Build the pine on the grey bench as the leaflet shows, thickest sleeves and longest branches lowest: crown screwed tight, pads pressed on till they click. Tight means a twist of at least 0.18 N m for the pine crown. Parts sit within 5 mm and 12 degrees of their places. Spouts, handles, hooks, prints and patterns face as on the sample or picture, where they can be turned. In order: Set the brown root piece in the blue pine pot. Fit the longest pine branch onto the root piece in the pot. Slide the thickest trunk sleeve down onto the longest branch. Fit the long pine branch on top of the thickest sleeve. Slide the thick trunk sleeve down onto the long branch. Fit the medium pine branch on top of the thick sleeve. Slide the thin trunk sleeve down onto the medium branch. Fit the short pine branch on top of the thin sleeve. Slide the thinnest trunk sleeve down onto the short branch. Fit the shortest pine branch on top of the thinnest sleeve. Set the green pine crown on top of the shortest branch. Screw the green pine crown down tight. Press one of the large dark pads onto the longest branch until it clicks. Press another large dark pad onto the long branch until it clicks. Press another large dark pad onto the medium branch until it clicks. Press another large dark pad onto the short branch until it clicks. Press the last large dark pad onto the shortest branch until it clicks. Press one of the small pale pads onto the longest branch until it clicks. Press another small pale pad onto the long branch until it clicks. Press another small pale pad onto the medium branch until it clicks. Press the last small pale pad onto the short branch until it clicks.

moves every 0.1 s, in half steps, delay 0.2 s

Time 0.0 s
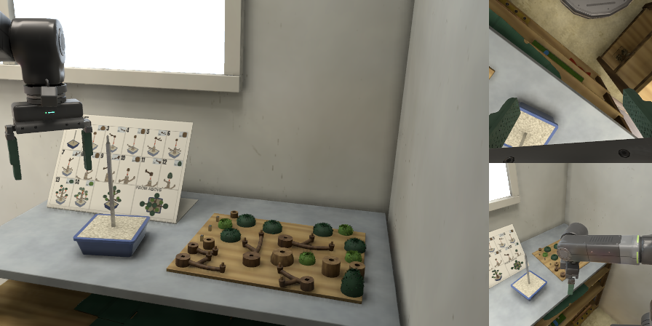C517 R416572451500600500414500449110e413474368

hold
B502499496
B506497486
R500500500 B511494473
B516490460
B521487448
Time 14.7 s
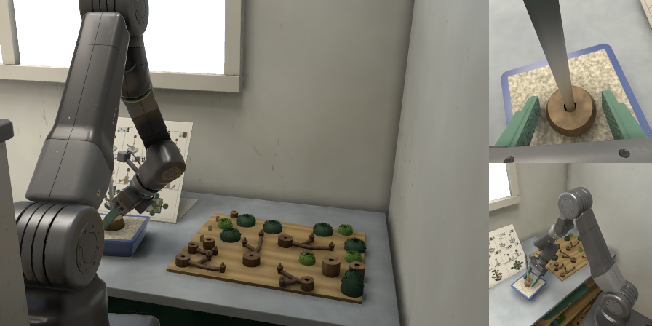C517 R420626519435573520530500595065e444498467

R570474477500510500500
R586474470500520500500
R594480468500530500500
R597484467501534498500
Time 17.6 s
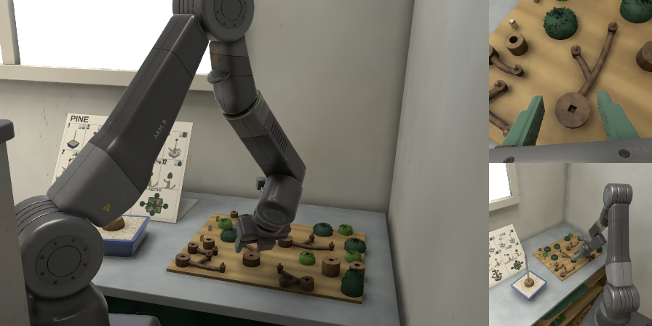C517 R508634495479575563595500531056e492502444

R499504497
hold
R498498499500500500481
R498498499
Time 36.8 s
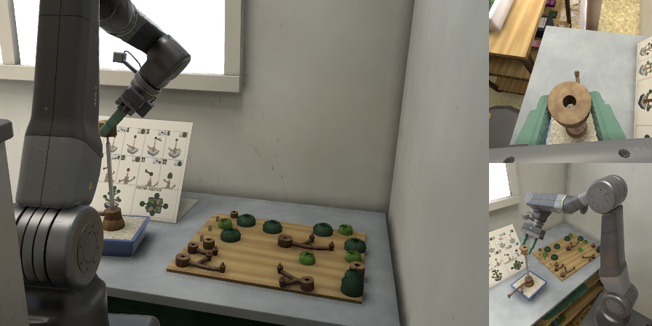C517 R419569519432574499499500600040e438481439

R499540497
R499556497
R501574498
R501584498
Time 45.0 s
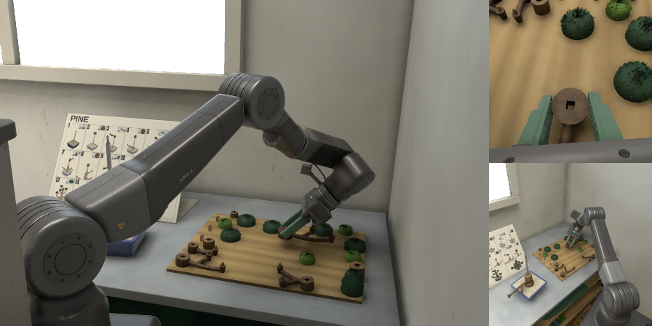C517 R528628519430571507510500600037e504537468

R430416500
R421424499500498500500
R414430500500494500500
R409436499500494500500
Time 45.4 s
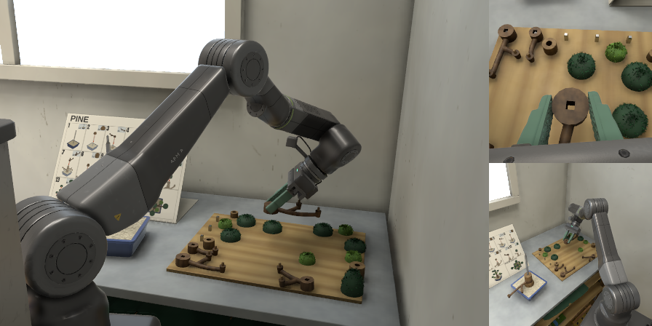C517 R515611519430571507510500600037e493519465

R407440500500494500500
R408440498501494498500
R407442500501494498500
R405446499500494500500
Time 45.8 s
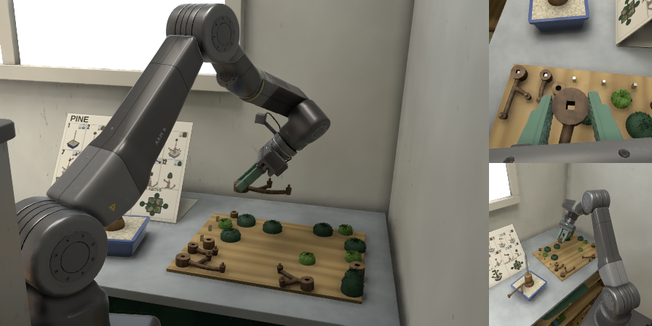C517 R495598519430572504505500600037e479505461

R404448501498494499500
R404448501500494500500
R402448500500494500500
R403448498501494498500
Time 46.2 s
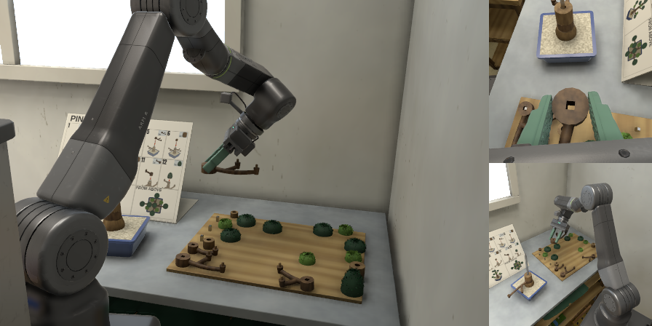C517 R475587520431572500501500600037e466495456

R403448498501494498500
R403446498500494500500
R406446497500494500500
R407446495
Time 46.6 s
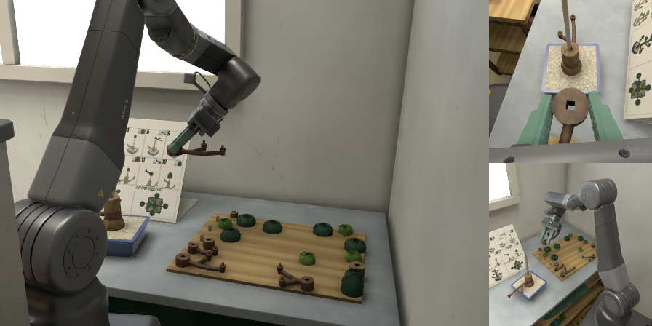C517 R454576520431573497496500600037e453488450

R410448495500496500500
R417452494500496500500
R438464495
R461476495
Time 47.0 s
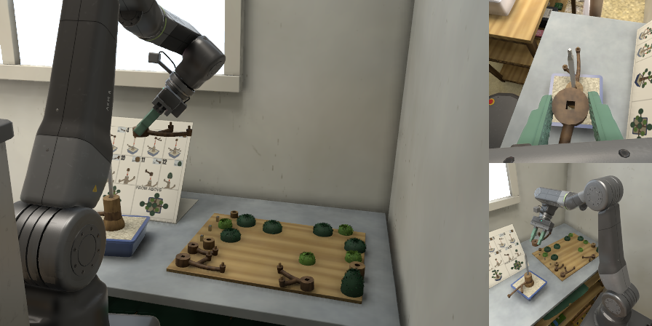C517 R435565519432573495493500600037e444483443

R483486497500500500500
hold
hold
hold
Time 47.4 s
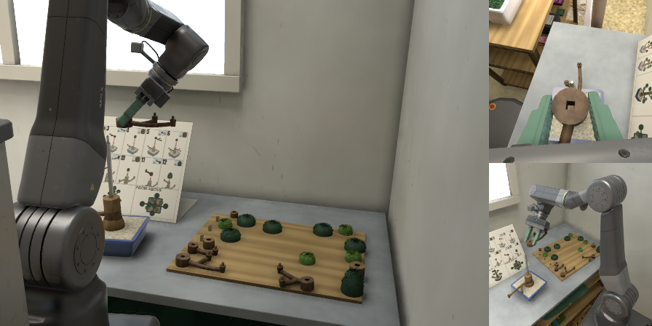C517 R430562519432573495493500600037e441482440

hold
hold
R499500497
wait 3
R486502496
R470506496500498500500
R455514497
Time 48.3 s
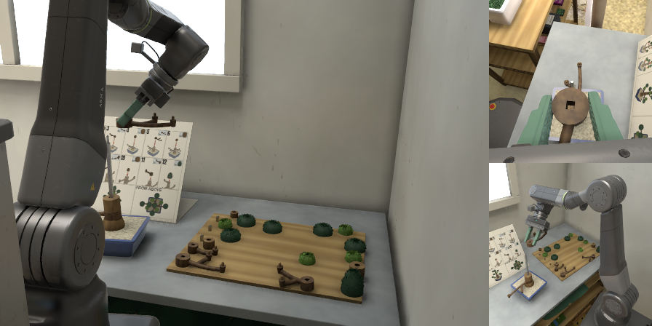C517 R429562519432573495493500600037e441482440

R453520497500498500500
R464524497
R482526499
R495528497
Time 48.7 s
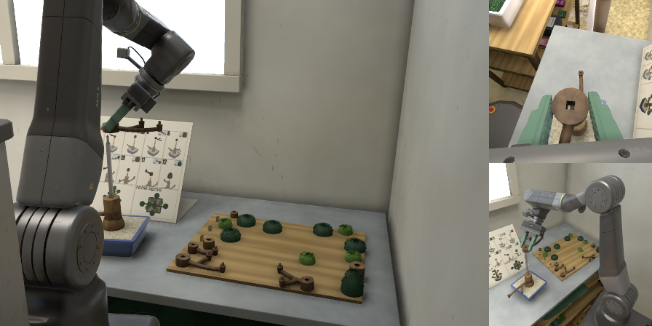C517 R420567519432573494491500600037e438482441

R499530497
R499534497
R501542498501500498500
R501560498
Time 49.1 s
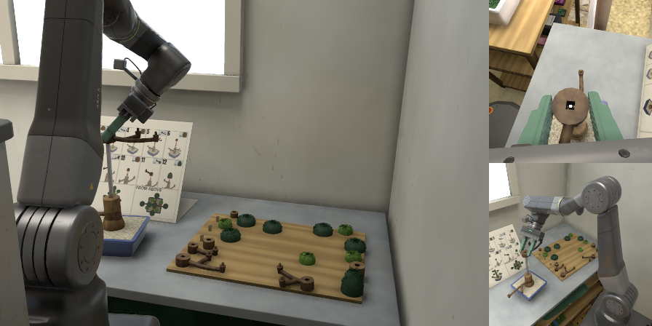C517 R419574519432573494491500600037e439483444

R499576497
R499584497
R501584498
R501582498
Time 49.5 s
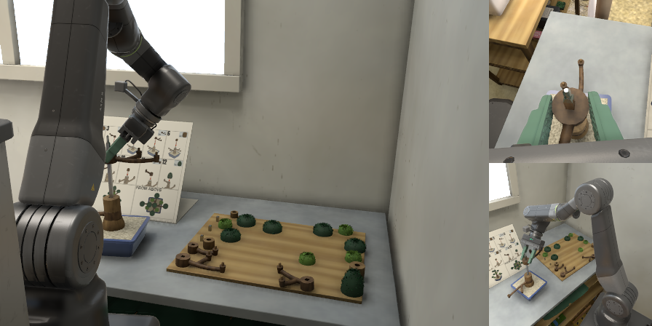C517 R419589519432573494491500600037e439487452

R499578497
R499558497
R501538498
R501516498
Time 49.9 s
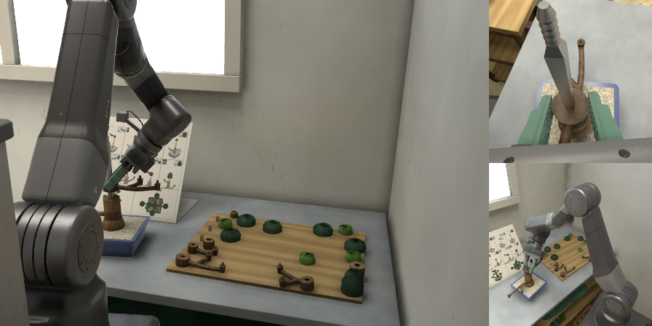C517 R419605519432573494491500600037e440493461

hold
hold
R499500497500500500510
hold
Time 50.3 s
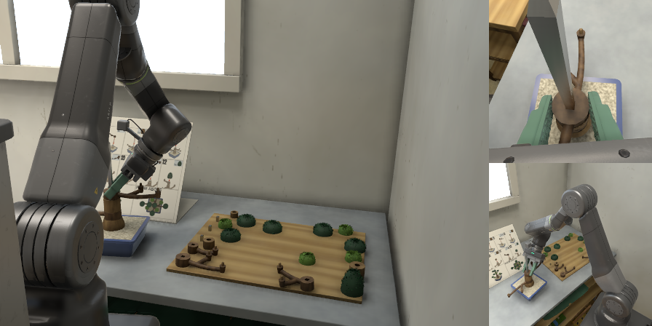C517 R419608519432573494491500600037e441494463

hold
hold
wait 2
R510488499
R523476500
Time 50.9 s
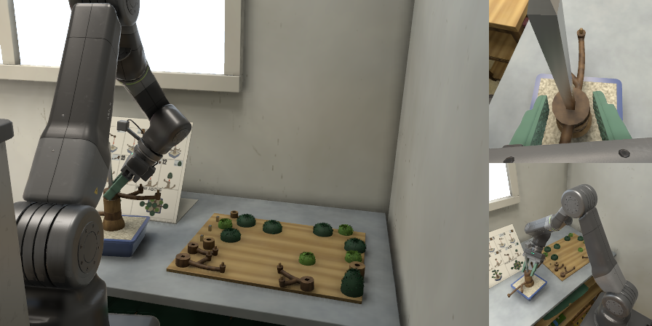C517 R419608519432573494491500600047e441494463

R546460497500498500500
R564450490500494500503
R582452480500486500500
R593466470500478500500
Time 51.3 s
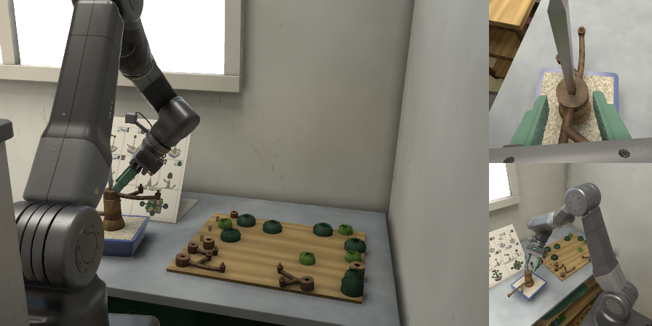C517 R429600518433573493489500599047e444492459

R600486467500472500500
R604502467500468500500
R605514470500466500500
R603522473500466500500
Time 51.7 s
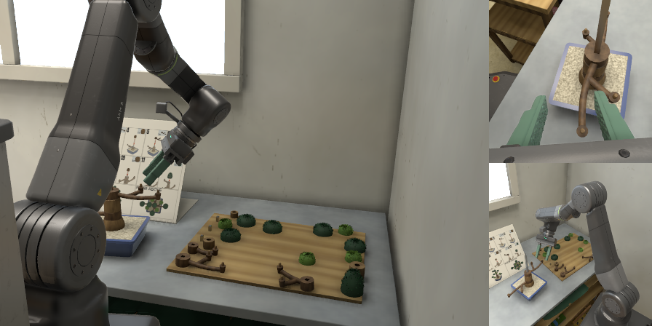C517 R450596512435573480470500596050e453494459

R603524473498466499500
R604524471498466499500
R604524471500466500500
R603526473500466500500
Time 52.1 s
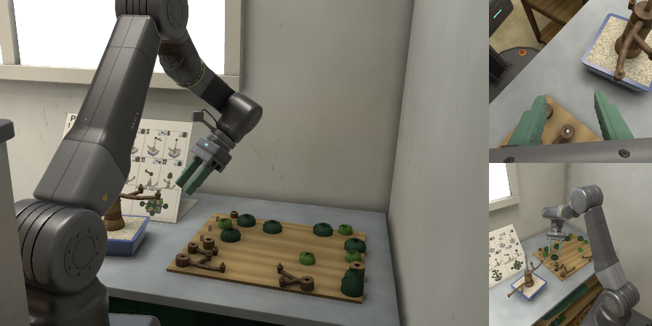C517 R472601506442573465448500585050e463501466

R603526473500466500500
R604524471501466498500
R605524472501466498500
R605524472498466499500
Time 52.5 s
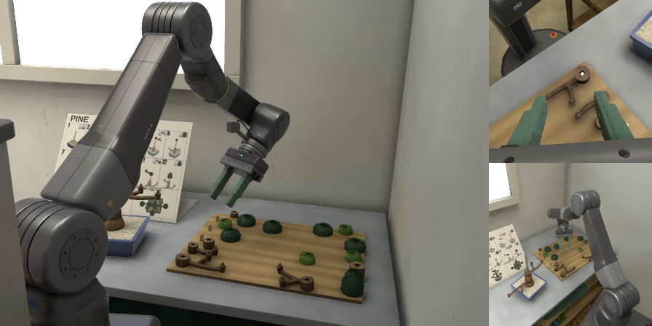C517 R495606500452573452429499570050e473510470

R604526474498466499500
R604524474501466498500
R605524472501466498500
R605524472501466498500
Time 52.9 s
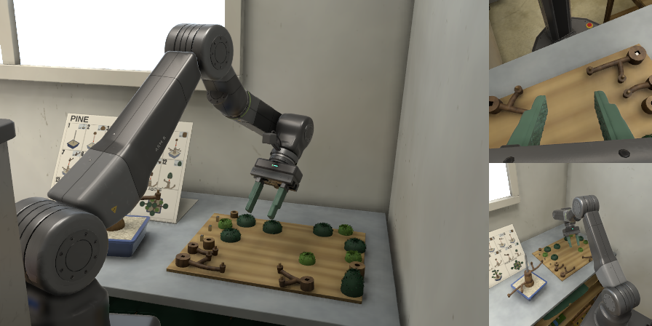C517 R518611495465573441414499551050e482519473

R604526474501464498500
R604526474501464498500
R604524474498466499500
R604524474498468499500
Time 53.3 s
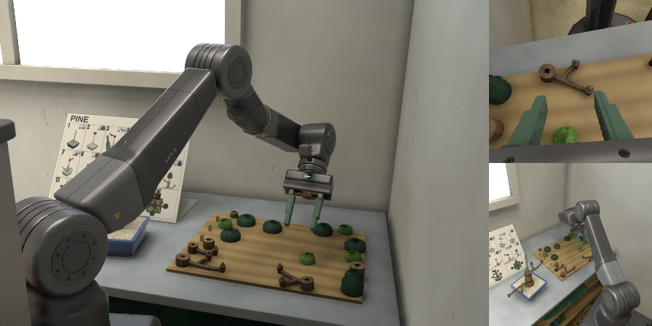C517 R541616489480573435404499528050e491529474

R599524475501476498500
R591520477501484498500
R567514482501490498500
R541510490
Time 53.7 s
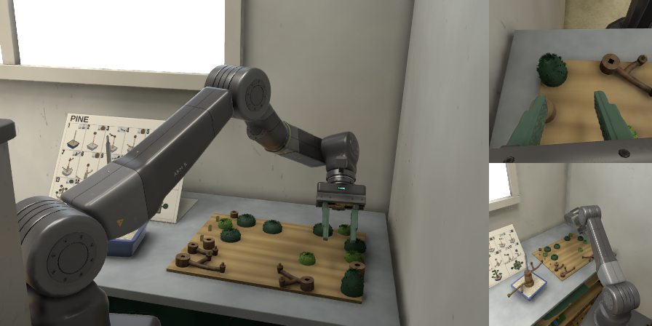C517 R562621484492573432401500512050e501539473

R518504494
hold
R498498499
hold
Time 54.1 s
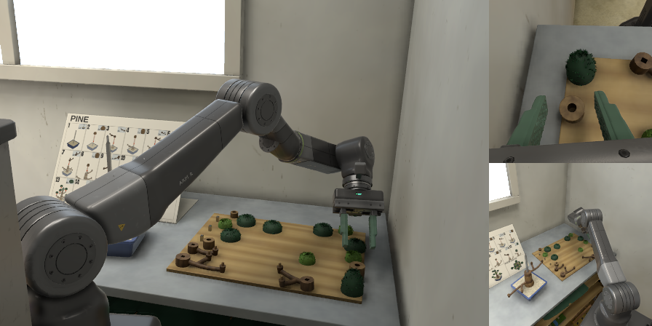C517 R568623482493573432400500509050e504543472

R498500499
R498512492
R497526486
R497546486
R498562492
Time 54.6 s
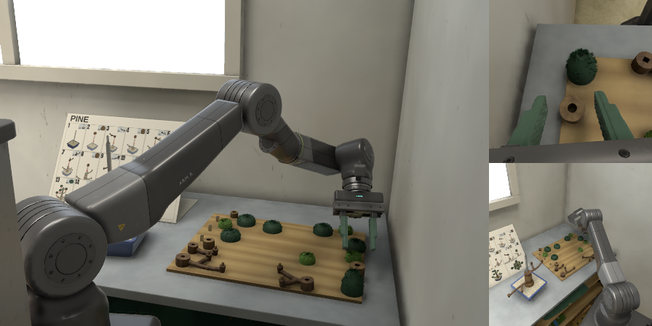C517 R568626481494573432400500509050e504543472

R499558495
R499538497
R498516499
hold
